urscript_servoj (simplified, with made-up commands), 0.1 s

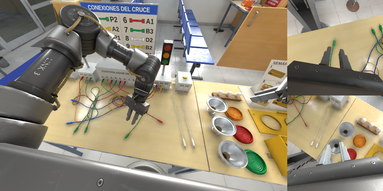R joints 143 71 -124 127 -69 18 -75, 440 -375 297, 30 30 -91, 71 -71 0, 26. L joints 103 3 -118 107 -71 37 160, 350 112 122, -48 26 -84, 48 88 0, 25. Torso joints 727. Base. Camera 124 11 617, 62 10 -78, 16 -99 0
right: servoj([2.4995, 1.2379, -2.1624, 2.2209, -1.1967, 0.3185, -1.3173])
right: rq_move(195)
left: servoj([1.7989, 0.0498, -2.0600, 1.8641, -1.2426, 0.6378, 2.7840])
left: rq_move(198)
set_torso([0.727])
set_base([0.000, 0.000, 0.0000])

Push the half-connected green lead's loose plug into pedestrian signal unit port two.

right: servoj([2.4998, 1.2393, -2.1627, 2.2201, -1.1972, 0.3190, -1.3192])
left: servoj([1.7290, 0.0310, -2.0955, 1.8219, -1.2291, 0.5791, 2.7685])
set_base([0.000, 0.000, -0.0004])
